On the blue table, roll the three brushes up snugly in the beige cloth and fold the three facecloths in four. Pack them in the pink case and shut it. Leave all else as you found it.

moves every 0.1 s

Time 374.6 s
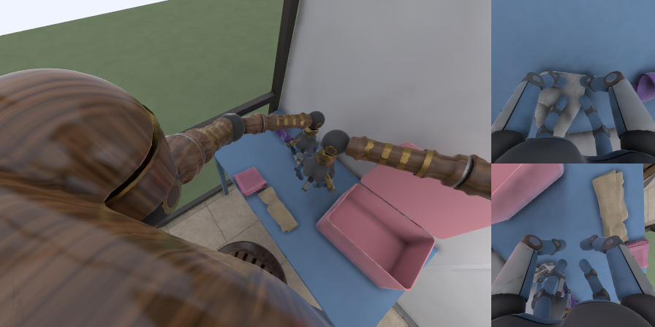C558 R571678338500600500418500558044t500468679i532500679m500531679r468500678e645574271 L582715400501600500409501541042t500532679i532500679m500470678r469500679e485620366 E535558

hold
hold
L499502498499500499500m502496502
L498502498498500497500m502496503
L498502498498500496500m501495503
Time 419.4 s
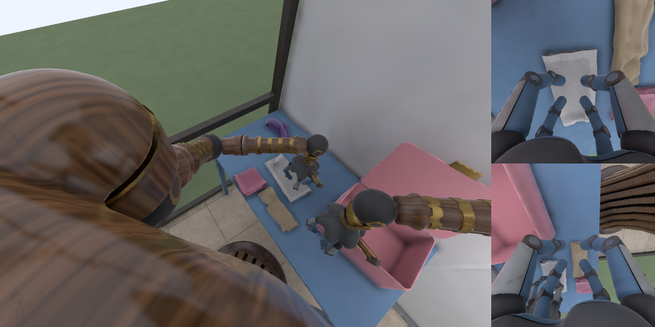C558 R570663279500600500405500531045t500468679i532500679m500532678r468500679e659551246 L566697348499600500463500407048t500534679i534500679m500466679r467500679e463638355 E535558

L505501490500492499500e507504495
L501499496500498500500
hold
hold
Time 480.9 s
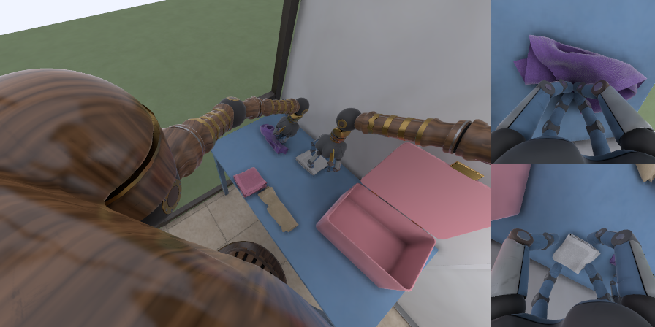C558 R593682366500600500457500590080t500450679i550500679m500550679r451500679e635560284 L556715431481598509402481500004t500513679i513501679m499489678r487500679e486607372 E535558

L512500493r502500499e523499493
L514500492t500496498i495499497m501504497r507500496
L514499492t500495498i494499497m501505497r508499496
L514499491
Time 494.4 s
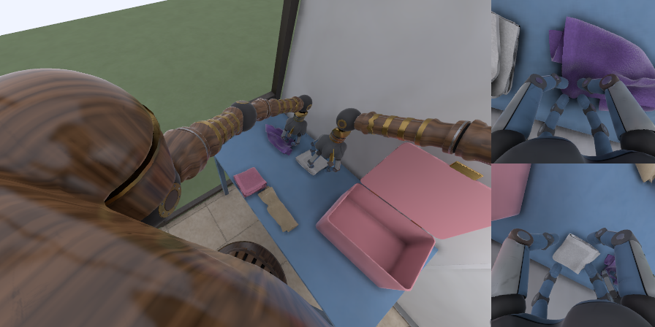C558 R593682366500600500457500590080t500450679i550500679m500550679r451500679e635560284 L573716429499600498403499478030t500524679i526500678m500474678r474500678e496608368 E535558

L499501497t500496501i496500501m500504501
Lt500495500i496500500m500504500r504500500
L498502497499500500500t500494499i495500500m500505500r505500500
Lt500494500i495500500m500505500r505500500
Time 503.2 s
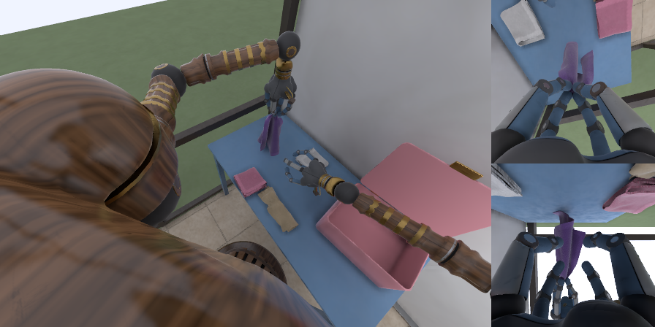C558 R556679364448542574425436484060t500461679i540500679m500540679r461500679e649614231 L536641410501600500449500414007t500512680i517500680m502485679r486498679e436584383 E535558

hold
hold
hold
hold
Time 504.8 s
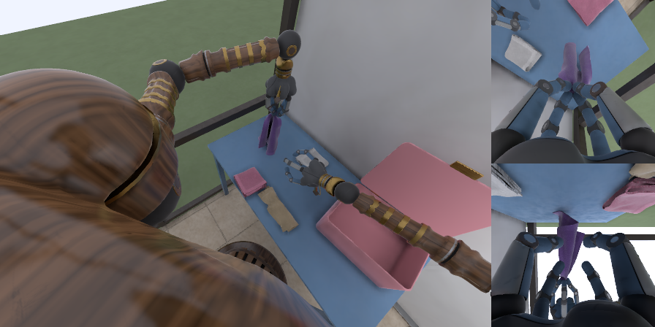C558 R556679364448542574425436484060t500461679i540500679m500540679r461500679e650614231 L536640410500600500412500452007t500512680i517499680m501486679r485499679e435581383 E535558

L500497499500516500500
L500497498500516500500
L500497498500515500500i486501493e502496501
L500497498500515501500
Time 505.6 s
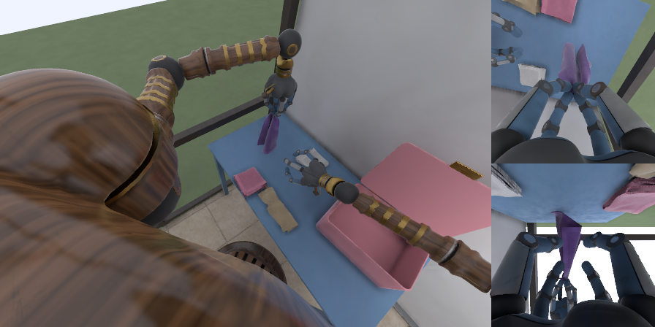C558 R556679364448542574425436484060t500461679i540500679m500540679r461500679e650614231 L536639410500600499400500497006t500512680i516499680m500486679r485500679e435578384 E535558

L500497498500515500500
L500497498501515500500e502496501
L500497499501515500500
L499497499500515500500
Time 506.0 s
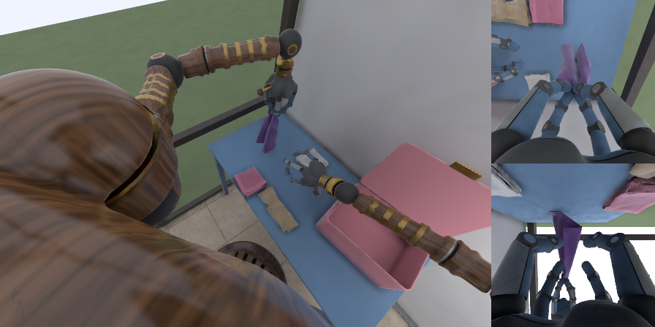C558 R556679364448542574425436484060t500461679i540500679m500540679r461500679e650614231 L536639410500600500402500521006t500512680i516498679m499486679r485500679e435577384 E535558

L500498498500515500500
L500498498500515500500
L500497498500515500500
L500497499500515500500
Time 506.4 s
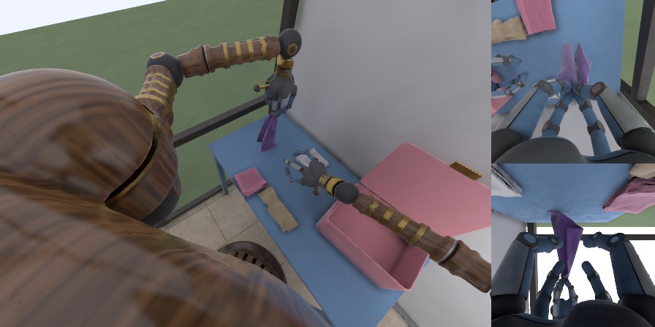C558 R556679364448542574425436484060t500461679i540500679m500540679r461500679e649614231 L536639410500600500410500543005t500512680i515498679m499486679r485501679e435576384 E535558

L500497499500515500500e503497501
L500497498500515500500
L500497498500515500500
L500498499500515500500
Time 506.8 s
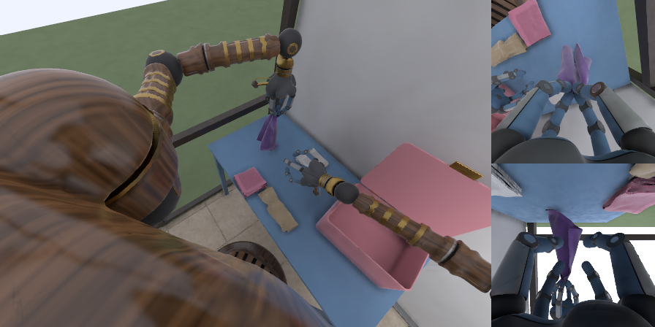C558 R556679364448542574425436484060t500461679i540500679m500540679r461500679e649614231 L536639410500600499422500563005t500511680i515498679m498487679r485501679e435575384 E535558

L500497499500515500500
L500497498501515500500
L500497498501515500500e503498501
L500497499500514500500
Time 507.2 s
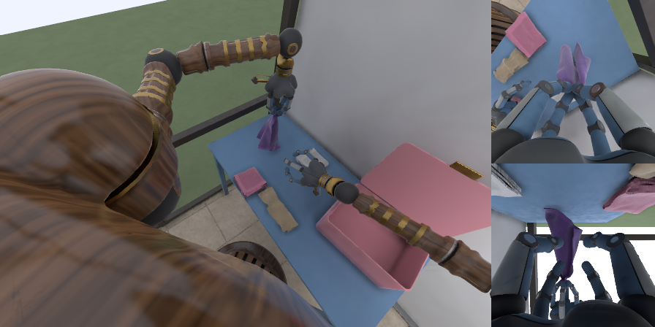C558 R556679364448542574425436484060t500461679i540500679m500540679r461500679e650614231 L536638410499600500439500579003t500509679i514499679m498487679r487502678e435574385 E535558

L500497499500509500500
hold
hold
hold
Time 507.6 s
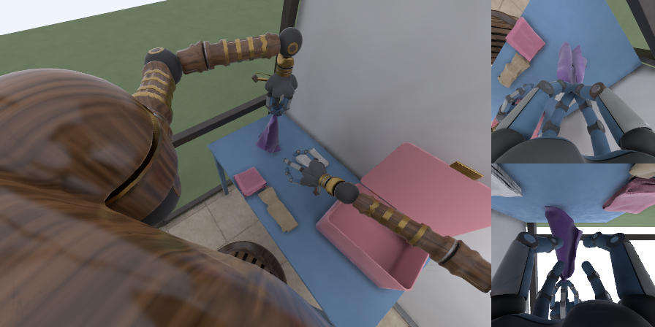C558 R556679364448542574425436484060t500461679i540500679m500540679r461500679e650614231 L536638410500600500443500582003t500509679i514499679m498487679r487502678e435573385 E535558

hold
hold
hold
hold
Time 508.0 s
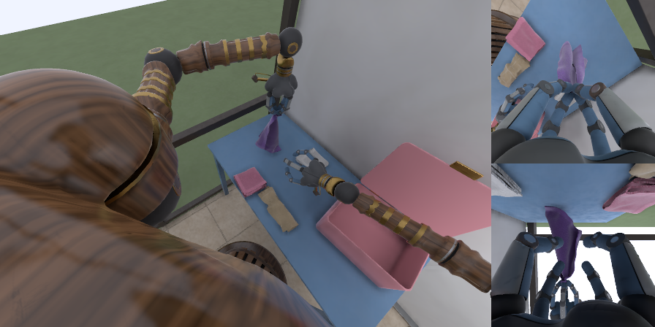C558 R556679364448542574425436484060t500461679i540500679m500540679r461500679e650614231 L536638410500600500443500582003t500509679i514499679m498487679r487502678e435573385 E535558

hold
hold
hold
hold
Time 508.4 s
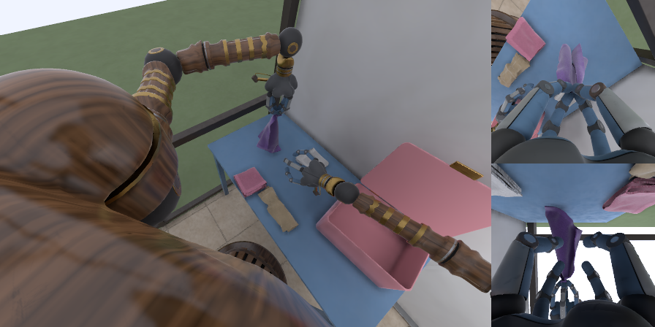C558 R556679364448542574425436484060t500461679i540500679m500540679r461500679e650614231 L536638410500600500443500582003t500509679i514499679m498487679r487502678e435573385 E535558

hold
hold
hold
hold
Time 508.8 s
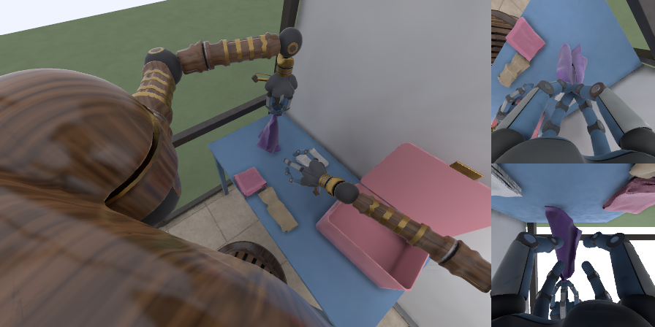C558 R556679364448542574425436484060t500461679i540500679m500540679r461500679e650614231 L536638410500600500443500582003t500509679i514499679m498487679r487502678e435573385 E535558

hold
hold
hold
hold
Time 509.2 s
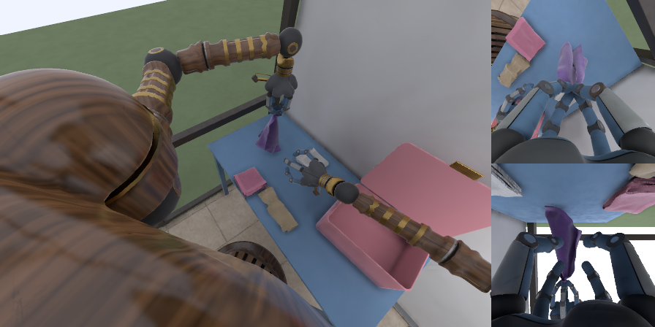C558 R556679364448542574425436484060t500461679i540500679m500540679r461500679e650614231 L536638410500600500443500582003t500509679i514499679m498487679r487502678e435573385 E535558

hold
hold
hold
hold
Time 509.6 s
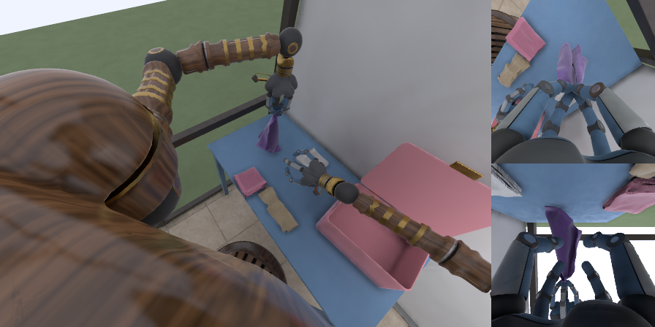C558 R556679364448542574425436484060t500461679i540500679m500540679r461500679e650614231 L536638410500600500443500582003t500509679i514499679m498487679r487502678e435573385 E535558

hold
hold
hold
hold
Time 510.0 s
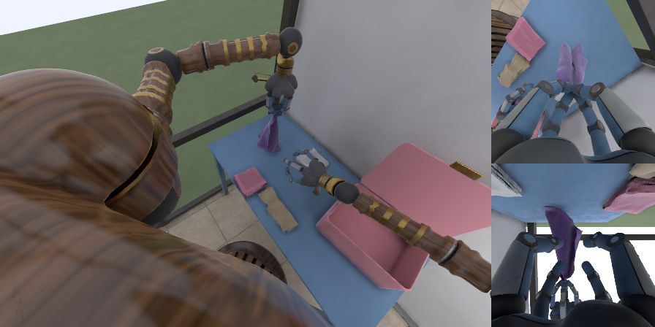C558 R556679364448542574425436484060t500461679i540500679m500540679r461500679e650614231 L536638410500600500443500582003t500509679i514499679m498487679r487502678e435573385 E535558

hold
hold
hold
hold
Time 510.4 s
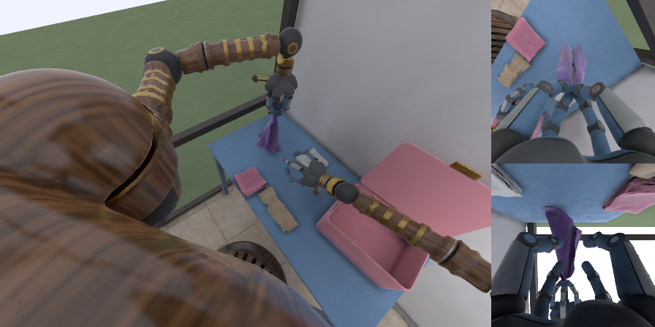C558 R556679364448542574425436484060t500461679i540500679m500540679r461500679e650614231 L536638410500600500443500582003t500509679i514499679m498487679r487502678e435573385 E535558

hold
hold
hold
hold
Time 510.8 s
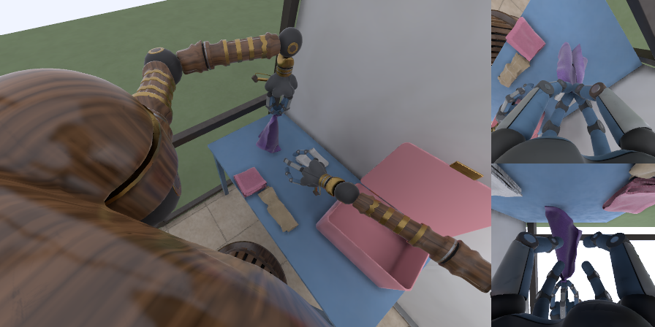C558 R556679364448542574425436484060t500461679i540500679m500540679r461500679e650614231 L536638410500600500443500582003t500509679i514499679m498487679r487502678e435573385 E535558

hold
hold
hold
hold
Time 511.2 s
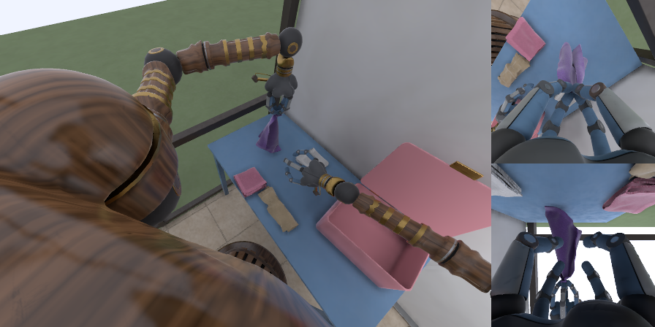C558 R556679364448542574425436484060t500461679i540500679m500540679r461500679e650614231 L536638410500600500443500582003t500509679i514499679m498487679r487502678e435573385 E535558

R495500506500497500500t500504500i496500500m500496500r504500500
R490502513500494500500i495500500m500495500
R488502516500494500500t500501500i499500500m500499500r501500500
R488502515500494500500t500504499i493500498m500493498r507500498
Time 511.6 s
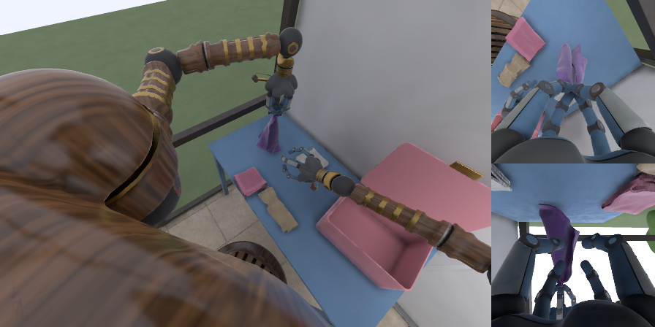C558 R552681369443542571426436479053t500464679i536500679m500536679r464500679e649609241 L536638410499600500443500582003t500509679i514499679m498487679r487502678e435573385 E535558

R489502515500494500500t500501500i499500500m500498500r501500500
R489502515500494500500t500503499i495500499m500495499r504500499
R489502514500493500500t500499501i501500501m500501501r498500501
R489502514500493500500
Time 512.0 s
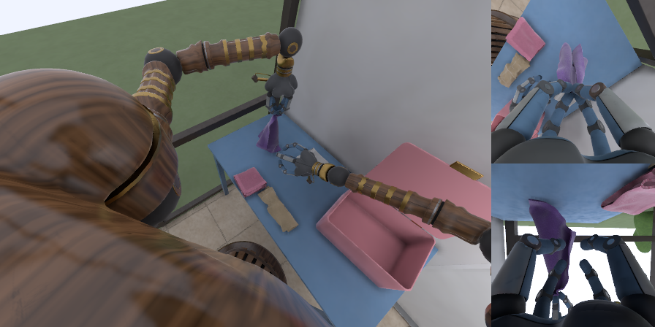C558 R547682376436542565429435472047t500466678i533500678m500533678r467500678e646601256 L536638410499600500443500582003t500509679i514499679m498487679r487502678e435573384 E535558

R489502515500494500500i502500501m500502501
R488502515500494500500
R489502514500494499500
R489502514500494499500
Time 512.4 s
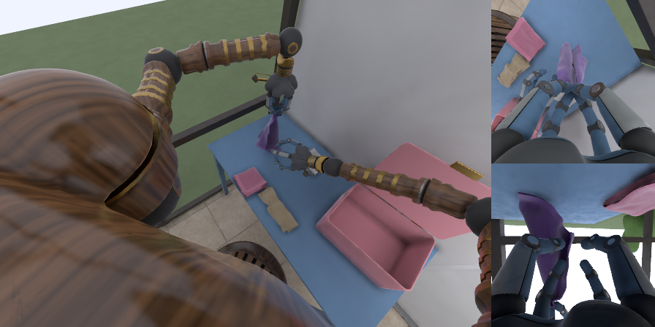C558 R541684383430542557432436465050t500465679i534500679m500534679r465500679e640594270 L536638410499600500443500582003t500509679i514499679m498487679r487502678e435573384 E535558

R489502515501494500500
R488503514500494500500
R487502513500496500500
R486502512
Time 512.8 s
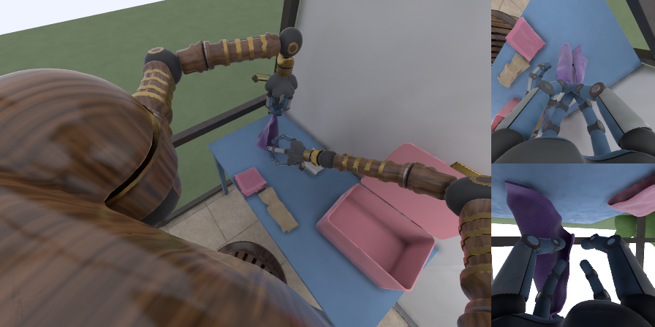C559 R536686389426542552435435459050t500465679i534500679m500534679r465500679e631590282 L536638410499600500443500582003t500509679i514499679m498487679r487502678e435573384 E535558

R484503509
R484503509
R485503510
R484503510
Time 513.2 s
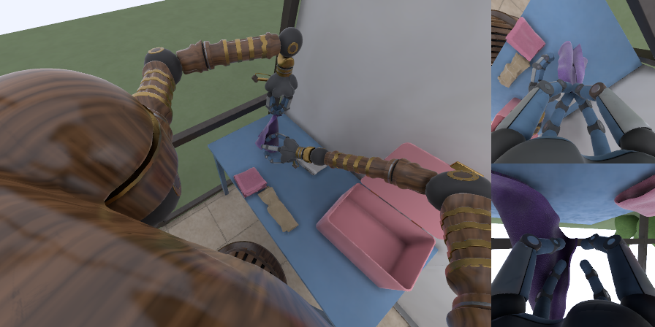C558 R529688394425542552435435459050t500465679i534500679m500534679r465500679e625593287 L536638410499600500443500582003t500509679i514499679m498487679r487502678e435573384 E535558

R485503510
R485502509
R492500505
hold
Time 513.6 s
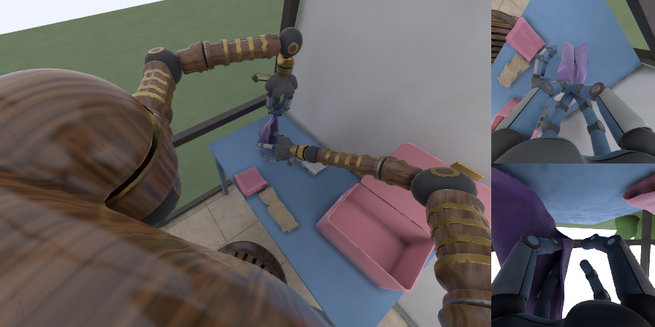C559 R524690399426542552435436459050t500465679i534500679m500534679r465500679e619595290 L536638410500600500443500582003t500509679i514499679m498487679r487502678e435573384 E535558

R501498498
R500498498
hold
hold
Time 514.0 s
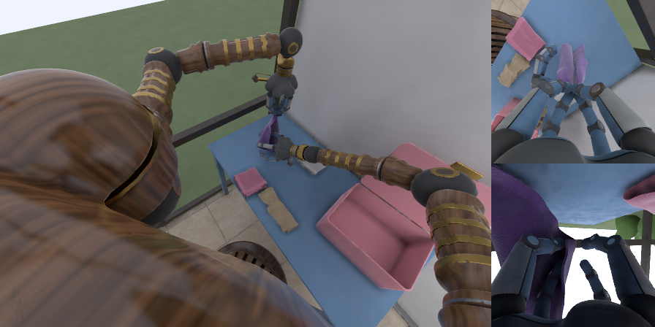C558 R524690399426542552435436459050t500465679i534500679m500534679r465500679e619596290 L536638410500600500443500582003t500509679i514499679m498487679r487502678e435573384 E535558

hold
hold
hold
hold
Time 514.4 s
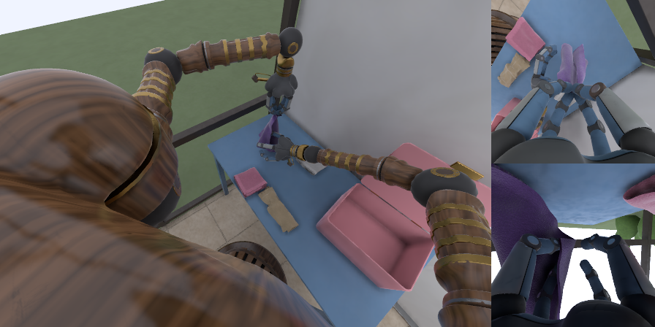C559 R524690399426542552435436459050t500465679i534500679m500534679r465500679e619596290 L536638410500600500443500582003t500509679i514499679m498487679r487502678e435573384 E535558

hold
hold
hold
hold
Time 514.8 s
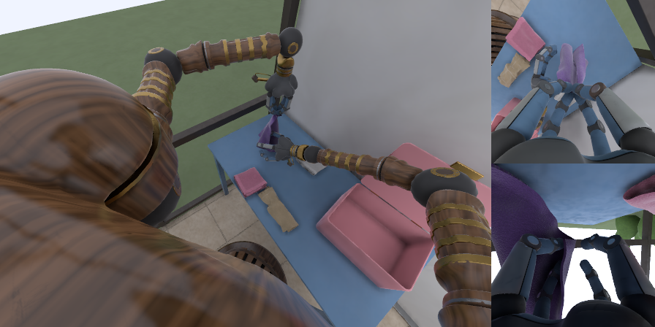C559 R524690399426542552435436459050t500465679i534500679m500534679r465500679e619596290 L536638410500600500443500582003t500509679i514499679m498487679r487502678e435573384 E535558

hold
hold
hold
hold
hold
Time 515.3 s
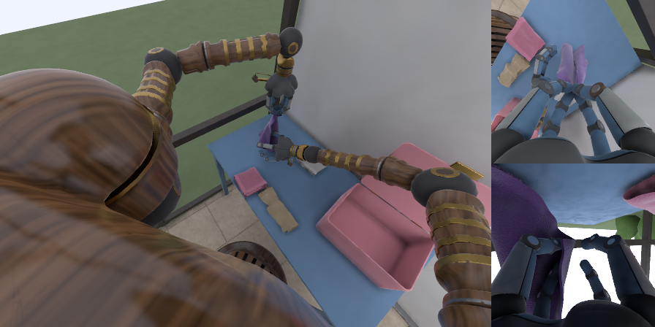C559 R524690399426542552435436459050t500465679i534500679m500534679r465500679e619596290 L536638410500600500443500582003t500509679i514499679m498487679r487502678e435573384 E535558

hold
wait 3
Rt500505500i495500500m500495500r504500500
R500498499t500506500r505500500
Rt500506500i495500500m500495500r505500500
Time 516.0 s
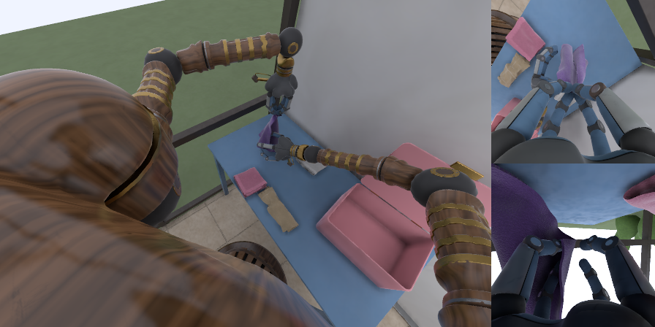C559 R524690399426542552435436459041t500470679i530500679m500530679r469500679e619596290 L536638410500600500443500582003t500509679i514499679m498487679r487502678e435573384 E535558

R500498499t500506500i494500500m500494500r505500500
Rt500506500i495500500m500495500r505500500
Rt500506500i494500500m500494500r505500500
Rt500506500i494500500m500494500r505500500
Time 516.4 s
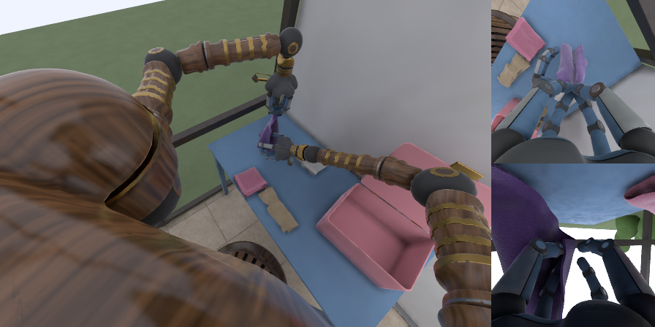C559 R524690399426542552435436459029t500476679i525500679m500525679r474500679e619596290 L536638410500600500443500582003t500509679i514499679m498487679r487502678e435573384 E535558

Rt500506500i494500500m500494500r505500500
Rt500506500i494500500m500494500r506500500
Rt500506499i494500499m500494499r506500499
Rt500506499i494500499m500494499r506500499
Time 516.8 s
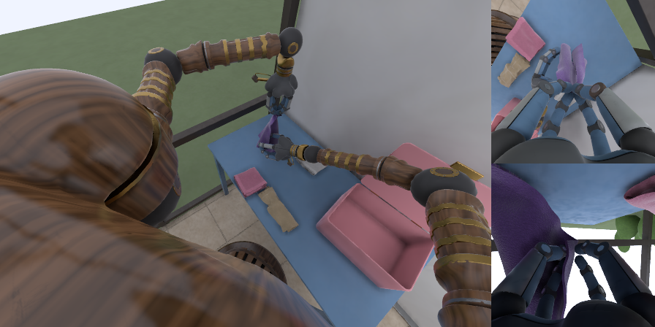C559 R524690399426542552435436459013t500485679i517500679m500517679r481500679e619596290 L536638410500600500443500582003t500509679i514499679m498487679r487502678e435573384 E535558

Rt500506500i494500500m500494500r505500500
Rt500505500i495500500m500495500r504500500
Rt500506499i493499499m500494499r505500500
Rt500508499i496499499m499493499r506501500
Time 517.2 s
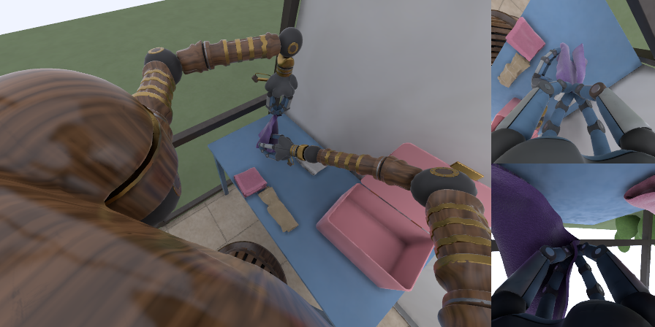C559 R524690399426542552435436459006t500488680i515502681m501514680r484499680e619596290 L536638410500600500443500582003t500509679i514499679m498487679r487502678e435573384 E535558

Ri497498498m499493499r507501499
Rt500504498m499490500r508501499
Rt500504497i494497497m499489499r505502497
Rt500509495i489497495m499489493r510502494
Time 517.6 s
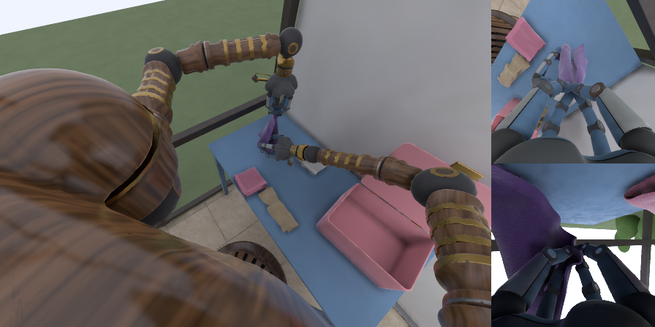C559 R524690399426542552435436459002t500489681i516502681m502511684r485497682e619596290 L536638410500600500443500582003t500509679i514499679m498487679r487502678e435573384 E535558

Rt500513494i484498493m498486489r515503491
Rt500514493i483498491m498484487r517503490
R500498499m497483489
Rr515501492
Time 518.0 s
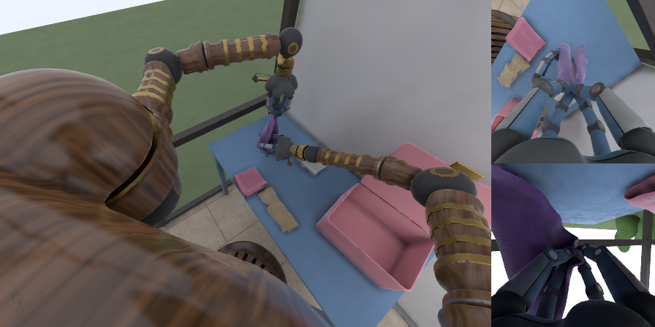C559 R524690399426542552435436459002t500491681i514504680m502513682r487499680e619596290 L536638410500600500443500582003t500509679i514499679m498487679r487502678e435573384 E535558

R500499500
hold
R500498499
R501498499
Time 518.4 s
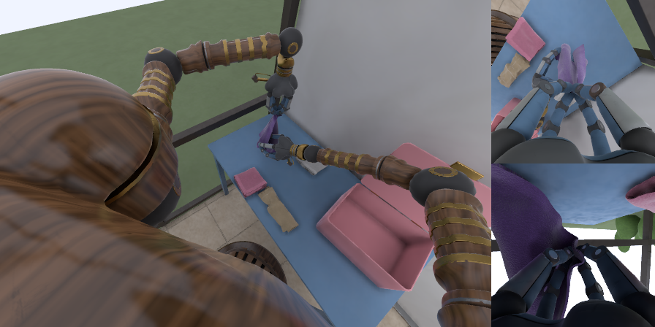C559 R524690399426542552435436459002t500491681i514504680m502513682r486499680e618596291 L536638410500600500443500582003t500509679i514499679m498487679r487502678e435573384 E535558

R501498500
hold
hold
R500499499
R500499500
